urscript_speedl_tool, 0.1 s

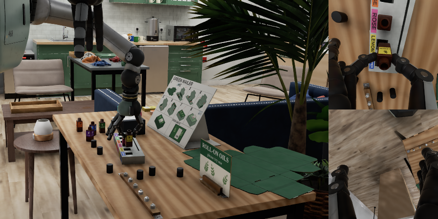R -163 68 854, 0 100 0, -5 0 100, 126, tips 0 -75 145, 23 74 147, 0 74 147, -23 74 147. L -127 466 1567, -3 99 11, 97 0 25, 20, tips 0 22 144, 23 -80 144, 0 -16 147, -23 -80 144. Base. Camera 566, 1 22 97, 100 -3 0

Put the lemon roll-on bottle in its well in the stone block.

speedl(in_tool([0.000, 0.000, 0.000, 0.00, 0.00, 0.00]), a=5) # right
rq_move(0) # right
set_thumb([0.000, 0.000, 0.000]) # right
set_index([0.000, 0.000, 0.000]) # right
set_middle([0.000, 0.000, 0.000]) # right
set_ring([0.000, 0.000, 0.000]) # right
speedl(in_tool([0.011, -0.017, 0.016, 0.01, 0.02, 0.04]), a=5) # left
rq_move(243) # left
set_thumb([0.000, 0.000, 0.000]) # left
set_index([0.000, 0.000, 0.000]) # left
set_middle([0.000, 0.000, 0.000]) # left
set_ring([0.000, 0.000, 0.000]) # left
set_base([0.000, 0.000, 0.00])
